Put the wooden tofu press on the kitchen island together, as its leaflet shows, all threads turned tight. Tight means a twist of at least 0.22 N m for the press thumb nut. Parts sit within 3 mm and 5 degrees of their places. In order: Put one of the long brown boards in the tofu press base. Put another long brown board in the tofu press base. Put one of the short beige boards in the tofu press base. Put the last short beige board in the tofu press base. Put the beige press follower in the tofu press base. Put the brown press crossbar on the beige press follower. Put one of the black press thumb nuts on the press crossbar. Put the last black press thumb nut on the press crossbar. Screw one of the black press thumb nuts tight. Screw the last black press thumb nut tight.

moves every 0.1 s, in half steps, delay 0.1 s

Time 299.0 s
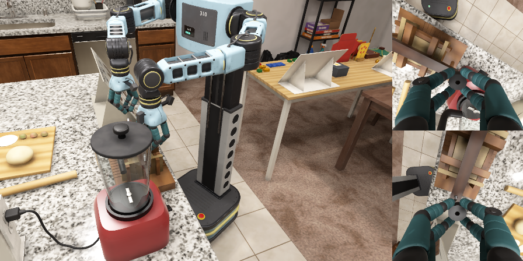C534 R446630475501600501429501430008t519488630i519512630m481511630r481488630e434571551 L477628421501600502581500441008t519512630i519488630m481489630r481512630e544567458

R504526505i502494498m502494498r502508497 L474504505497454499500
Ri502493497m502494498r502508497 L477506507498458501500
Ri502493497m502494498r502508497 L481510505498464501500
Ri502493497m502494498r502508497 L485516506500472500500
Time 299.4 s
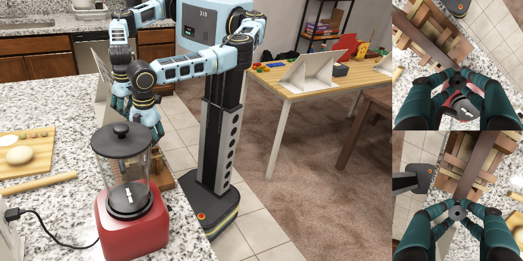C534 R447635475501600501433501426008t519488630i519512630m481511630r481488630e435573550 L473629421501600502593500464008t519512630i519488630m481489630r481512630e539567459

Ri502494498m502494498r502508497 L489522504500480500500t499498499i501504498m501504498r501496498
Ri502494498m502494498r502508497 L493526505500488500500i501504498r501496498
Ri502494498m502494498r502508497 L497524503i501504498r501496498
Ri502493497m502494497r502508497 L500516504t500498500i501504499m501504499
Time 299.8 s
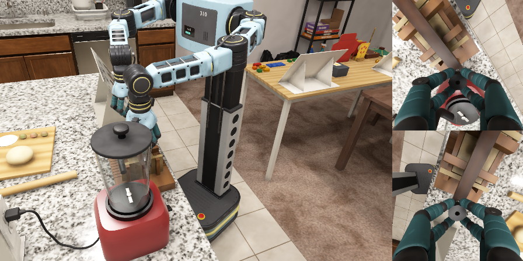C534 R447635475501600501433501426008t519488630i519512630m481511630r481488630e435573550 L470633421501600502598500478009t518513630i519487630m481488630r481513630e535570461

Ri502493497m502494497r502508497
Ri502494497m502494498r502508497
Ri502494498m502494498r502508497
Ri502494498m502494498r502508497
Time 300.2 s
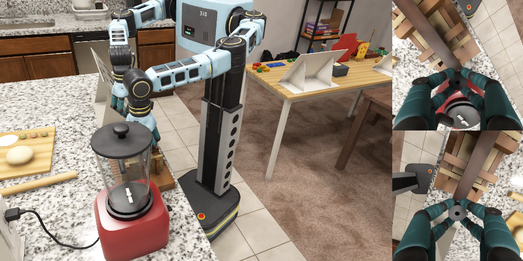C534 R447635475501600501433501426008t519488630i519511630m481511630r481488630e435573550 L470635421501600502598500478010t519513631i519487630m481488630r481513630e535570461

Ri502494498m502494498r502508497
Ri502494497m502494498r502508497
Ri502493497m502494498r502508497
Ri502494497m502494498r502508497
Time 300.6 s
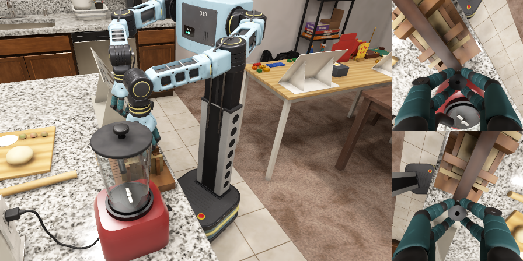C534 R447635475501600501433501426008t519488630i519512630m481511630r481488630e435573550 L470635421501600502598500478010t519513631i519487630m481488630r481513630e535570461

Ri502494498m502494498r502508497
Ri502494498m502494498r502508497
Ri502494498m502494498r502508497
R499502503i502494497m502494497r502508497 L501500504501500497500
R500504500i502494497m502494497r502508497 L503502503
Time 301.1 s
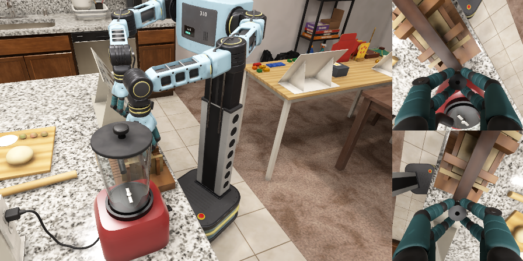C534 R447635475501600501433501426008t519488630i519512630m481511630r481488630e435573550 L470635421501600502598500478010t519513631i519487630m481488630r481513630e535570461

Ri502494497m502494497r502508497 L503504503503500497500
R501502502i502494498m502494498r502508497 L503504503
Ri502494498m502494498r502508497
Ri502494498m502494498r502508497
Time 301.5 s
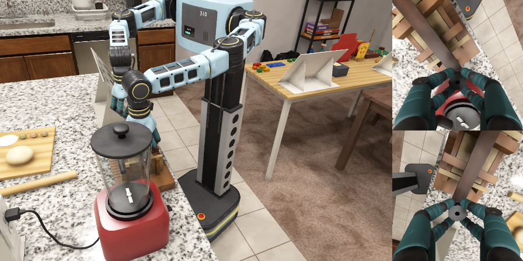C534 R447636474501600501433501426008t519488630i519512630m481511630r481488630e436574550 L471636421502600504598499478010t519513631i519487630m481488630r481513630e533571462

Ri502494498m502494498r502508497
Ri502494498m502494498r502508497
Ri502494498m502494498r502508497
Ri502494497m502494498r502508497
Ri502494497m502494498r502508497
Ri502494497m502494498r502508497
Ri502494498m502494498r502508497
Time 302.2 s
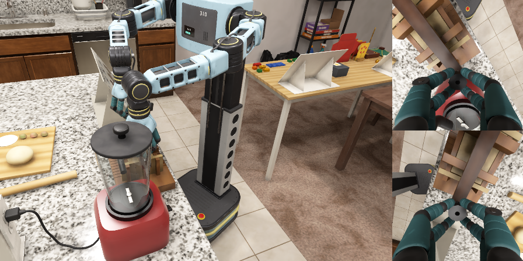C534 R447636474501600501433501426008t519488630i519512630m481511630r481488630e436574550 L471636421502600504598498478010t519513631i519487630m481488630r481513630e533571462

Ri502494498m502494498r502508497
Ri502494498m502494498r502508497
Ri502494498m502494498r502508497
R501498502i502494498m502494498r502508497 L502498506
Ri502494498m502494498r502508497 Lt500497498m501505498r501496499
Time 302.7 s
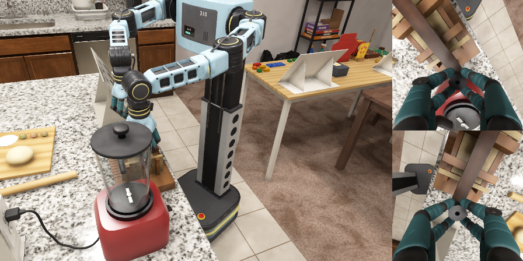C534 R447636474501600501433501426008t519488630i519512630m481511630r481488630e436574550 L471636421502600504598499478010t519513631i519487630m481488630r481513630e533571462

Ri502494498m502494498r502508497
Ri502494498m502494498r502508497
R500500506i502494498m502494498r502508497 L502500506
R500502506i502494497m502494497r502508497 L502504506
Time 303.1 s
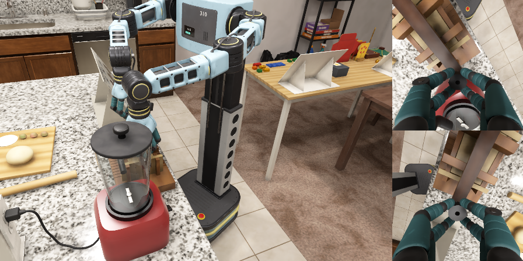C534 R447636474501600501433501426008t519488630i519512630m481511630r481488630e436574550 L471636421502600504598499478009t519512630i519487630m481489630r481513630e533571462

R500506506i502494497m502494497r502508497 L500506504
R500508506t499503498i502494497m502494497r502508497 L500508504
R500514504i502494497m502494498r502508497 L501514504
R500520504i502494498m502494498r502508497 L501518504
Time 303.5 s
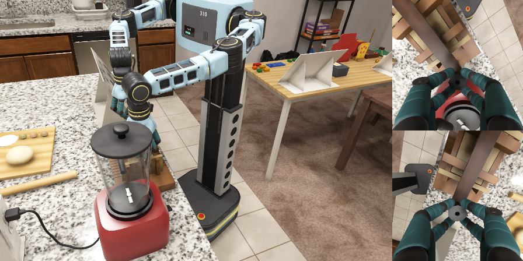C534 R447637474501600501433501426008t518488630i519512630m481511629r481488630e436574550 L470637421502600504598499478009t519512630i519487630m481489630r481513630e533571462

R500522504i502494498m502494498r502508497 L501520504
R500520504t500503499i502494498m502494498r502508497 L501518504
Ri502494498m502494498r502508497 L501512504
Ri502494498m502494498r502508497
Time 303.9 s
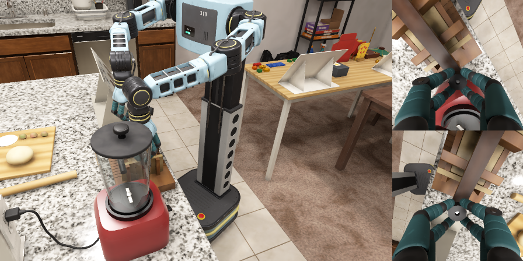C534 R447641475501600501433501426008t518487629i519512630m481511630r481488630e437576550 L471641422502600504598499478009t519513630i519487630m481489630r481513630e532573463

Ri502494498m502494498r502507497 Li501505497r501495498
R499500503i502494498m502494498r502507497 Lt499496499i501507497m501506498r501494498
Ri502494498m502494498r502507497 Li501507497m501507498r501493498
Ri502494498m502494498r502507497 Lm501507498r501493498
Ri502494498m502494498r502507497 Lm501506498r501493498
Ri502494498m502494498r502507497 Lm501506498r501493498
Ri502494498m502494498r502508497
Ri502494498m502494498r502508497
Ri502494498m502494498r502508497
R499500503500502500500i502494498m502494498r502508497 L501502504500502500500
R499500503500536500500i502494498m502494498r502508497 L501502502501536502500
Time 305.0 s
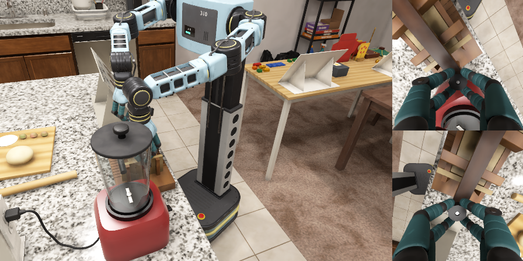C534 R447641475501600501432501426008t519487629i519511630m481511630r481488630e437576550 L471641422502600503598499478009t519513630i519488630m481490630r481513630e532573463

R499500503500578500500i502494498m502494498r502508497 L501502502501578504500
R499500503500614500500i502494498m502494498r502507497 L501502502501614504500
R501500502500632500500i502494498m502494498r502507497 L501502502501632504500
R501500502501638502500i502494498m502494498r502507497 L501500502501638504500
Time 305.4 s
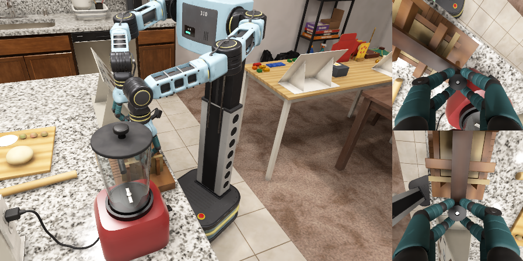C534 R447641475501600501408501462008t519487629i519511630m481511630r481488630e437576550 L471641422502600503580500440009t519512630i519487630m481489630r481512630e532573463

R501500502501640502500i502495498m502494498r502508497 L501500502504640505500
R501500502503640501500i502495498m502494498r502508497 L500500500504640505500
R501500502500638500500i502495497m502494497r502508497 L500500500504640505500
R500500500500638500500i502494497m502494497r502507497 L500500500501640504500m501507496
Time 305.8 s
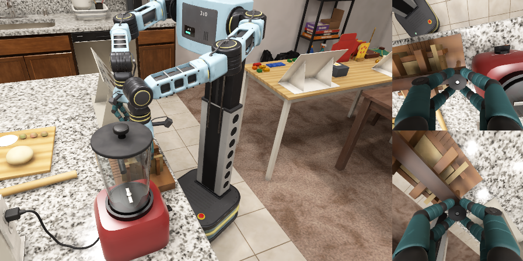C534 R447641475501600501412500548008t519487629i519511630m481512630r481488630e437577550 L471641422502600504503504400009t519512630i519487630m481489630r481512630e532574463

R500500500501640502500i502494497m502494497r502507497 L500500500501640504500
R500500500503640501500i502494498m502493498r502507497 L500500500502640506500
R500500500503636501500i502494498m502493498r502507498 L500498500502638506500m501509497
R500500500500604500500i502494498m502493498r502507498 L500498500501606504500
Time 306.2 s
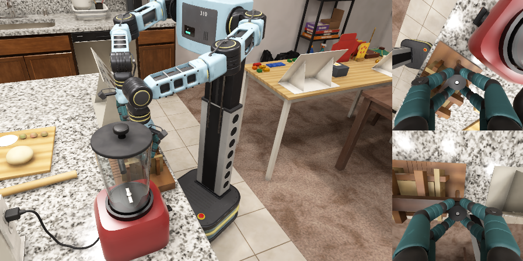C534 R447641475501600501463500593008t518488629i519512630m481512630r481488630e437577550 L471641421502600503439504421009t518511630i519486630m481488630r481511630e532574463

R500500500500560500500i502494498m502493498r502507498 L500498500501562502500
Ri502493497m502493497r502506497
R498500501500508500500i502493497m502492497r502506497
Ri502493498m502492497r502506497
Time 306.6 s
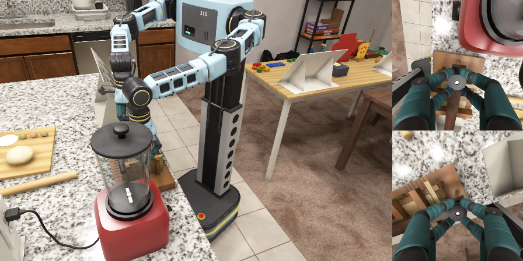C534 R447641475501600501498499600008t518488629i519512630m481512630r481489630e437577550 L471641422503600503415504448009t518511630i519486630m481488631r481512630e532574463

Ri502494498m502493498r502507498
Ri502494498m502493498r502507498
Rt500501500i501496499m501496499r501504499 Lt500499500i500506498m500505498r500497499
Rt500501500i500499500m500499500r500501500 Lt500499500i500501500m500501500r500499500
Rt500498500i500502500m500502500r500498500 Lt500502500i500498500m500498500r500502500
Rt500496500i500504500m500504500r500496500 Lt500504500i500496500m500496500r500504500
Rt500493500i500507500m500507500r500492500 Lt500508500i500494500m500492500r500508500
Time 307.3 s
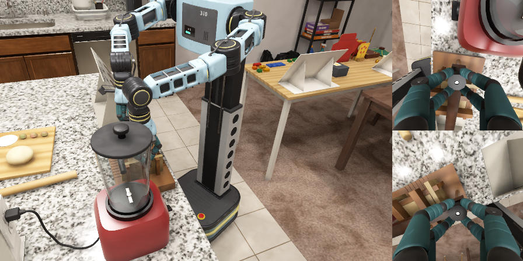C534 R447641475501600501499499600009t519487630i519513631m481513631r481488631e437577550 L470641421502600503414504449010t518511630i519485630m481487631r481512630e531574463

Rt500494501i500508500m500508500r500491500 Lt500508501i500492501m500492500r500508501
R501500504t500495501m500508500r500494500 L503498503m500492500
Rm500505500 Lt500503501i500498501m500494500
R502498506500484500500i500501501m500501501 L503496507500484500500m500499500
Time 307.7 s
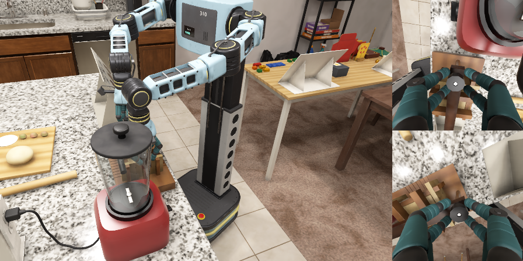C534 R447641474501600501499499600024t519480630i519520630m481521631r481480631e437577550 L470641421502600503414504449026t518520630i519478631m481479631r481520631e532574463

R502498506500444500500 L502496506497440499500m500501500
R501498504500402500500 L502498506497398497500m500502500
R500498504498376501500m500499500 L501498504495370498500
R500498504497366499500 L502498506497358497500m500501500
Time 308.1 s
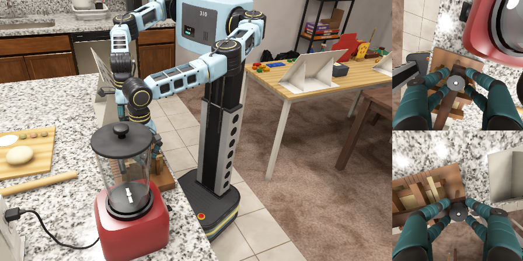C534 R447641474501600501474499597026t519479631i519522631m481522631r481479631e437577550 L470641421502600503431504428027t518521631i519478631m481477631r481521631e532574463

R500496504497364499500 L502496506497354497500
R500496504499364498500 L502496506497354497500
R501496504499364498500 L502496506495354498500
R501498504499364498500 L502498506496354500500
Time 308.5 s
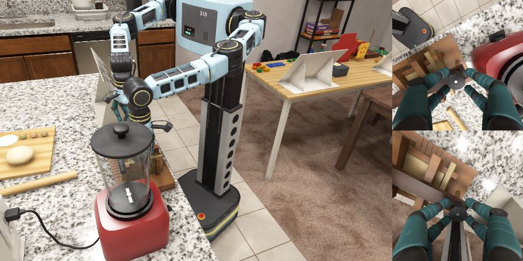C534 R447641474501600501414500551026t519479631i519521631m481522631r481479631e437576550 L470641421501600502505502400027t518521631i519478631m481478631r481521631e533574462

R500498504497364499500 L502498506497354499500e498494501
R500498504498362501500 L501498504498354501500
R500498504498362501500 L501496504498354501500
R500498504500362500500 L501496504497370499500
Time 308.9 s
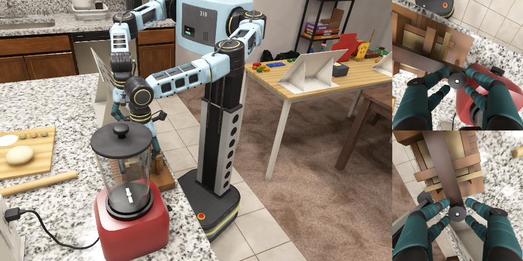C534 R447641474500600501403501476026t519479631i519521631m481522631r481479631e437576550 L470641421501600501578500437027t518521631i519478631m481478631r481521631e534573462

R501498504499364498500 L502496506500412500500
R501498504499380498500t500504501i500494500m500494500r500504501 L502498506500456500500t500495500i500506500m500505500r500495500
R501498504499420498500
Rt500504501i500494500 Lt500495500i500506500m500505500r500494500
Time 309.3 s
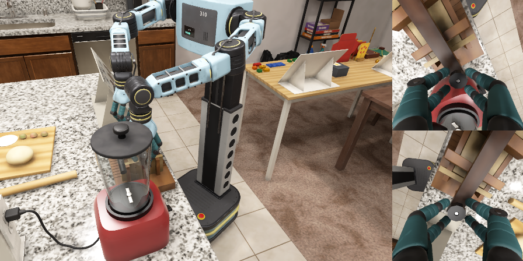C534 R447641474500600501447501415025t519480631i519521631m481521631r481479631e437575550 L471640421500600501599500490025t518520631i519479631m481479631r481520631e535572461

R500498504500486500500t500506500i500495500m500494500r500505500 Lt500495500i500506500m500505500r500495500
Rt500502499i500497499m500498499r500503499 Lt500501500m500505500r500496500
Rt500504498i500493497m500494497r500508497 Lt500497499i500505498m500504499r500496498
Ri500496498m500496498r500506498 Lr500497498
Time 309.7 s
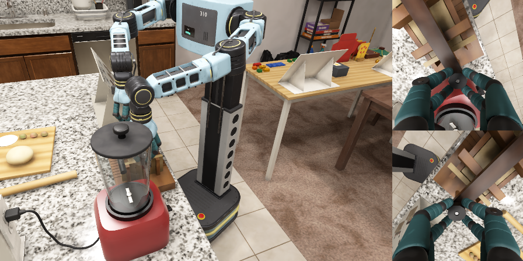C534 R447641474500600501463501407013t519485631i519514631m481515631r481483632e437575550 L471640421500600501600500491015t518516631i519485632m481485631r481514631e535572461

Ri500496499m500495499r500506498 Lt500494498i500506497m500503498r500496498
R501498504500518500500t500503499m500496499 L501498504500518500500t500495499i500505498r500497499
R501498504500560500500i500496499m500495499r500506498 L501498504500560500500i500506498m500503499r500496499
R501498504500602500500t500504499i500495498m500495498 L501496504500602500500t500495499i500507498m500503499r500496499
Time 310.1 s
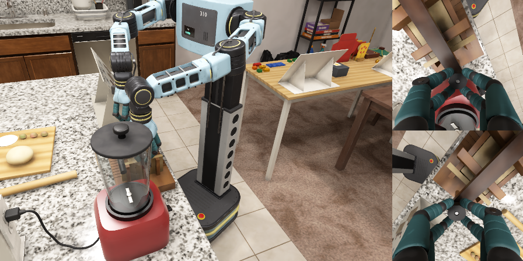C534 R447641474500600501453501412009t519486630i519512630m481512630r481485631e437575550 L471641421500600501598500480013t519515631i519486631m481488630r481512630e535572461

R501498502501630502500i500495498m500495498r500507498 L501498504500630500500t500495498i500508497m500503499r500495498
R501498502501642502500t500504499i500494498m500494498r500508498 L501498504501642502500t500495498i500509497m500504499r500494498
R501498502501646502500t500505498i500493497m500493497r500509497 L501498504501646502500t500495498i500510496m500505498r500494498
R501498502499646503500i500492497m500492497 L501498502501646502500t500495498i500511496m500506498r500493498
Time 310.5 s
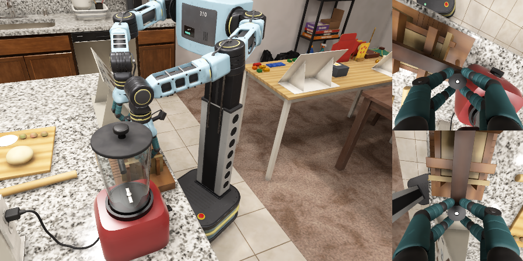C534 R447641474500600501409501459007t519488630i519511630m481512630r481486631e437575549 L471641421500600501565500424012t519514631i519486631m481489630r481511630e535573461

R501498502499646503500 L501498502498646501500r500494498
R501498502499646503500 L503498501498646501500
R503498501500648500500 L503498501498646501500
R503498501500648500500 L503498501501648502500
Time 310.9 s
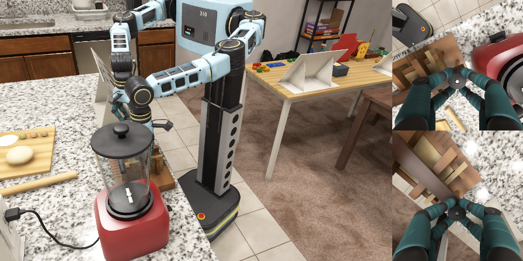C534 R447641475500600501413500550005t519489630i519510630m481512630r481486631e437576550 L470641422500600500477500403011t519513630i519486631m481489630r481510630e535573461

R502498499501648502500r500509497e506512500 L503498501501648502500
R500498500501630502500 L502498499500630500500
R500498500501586502500 L502498499500586500500
R500498500
